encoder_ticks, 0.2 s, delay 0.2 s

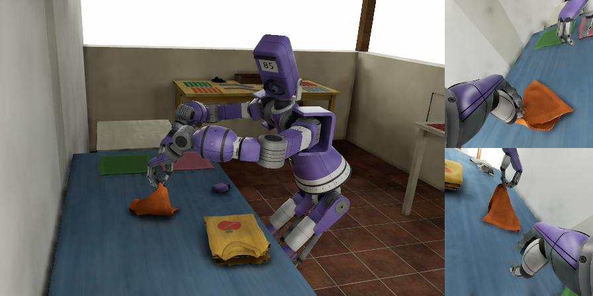R joints 100 45 -65 106 67 -68 19, 557 -96 929, 0 1 -100, 78 62 0, 30, tips 15 25 124, 21 69 126, 4 69 125, -12 70 122. L joints 121 46 -87 78 96 -58 -11, 640 195 958, -1 0 -100, -76 65 1, 0, tips 15 -43 122, 21 -57 125, 4 -59 125, -12 -54 122. Torso joints 371. Base. Camera 820 1525 1560, -27 -91 -32, -96 27 5
3186,2555,1312,3252,2811,1269,2267,30,15,25,124,21,69,126,4,69,125,-12,70,122,3425,2577,1061,2936,3141,1392,1925,0,15,-43,122,21,-57,125,4,-59,125,-12,-54,122,371,0,0,2048

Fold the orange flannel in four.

3181,2463,1287,3251,2702,1237,2400,30,15,24,124,21,70,126,4,69,125,-12,70,122,3405,2584,1072,2897,3152,1398,1874,0,18,-63,112,21,-43,119,4,-51,122,-12,-54,122,371,0,0,2048
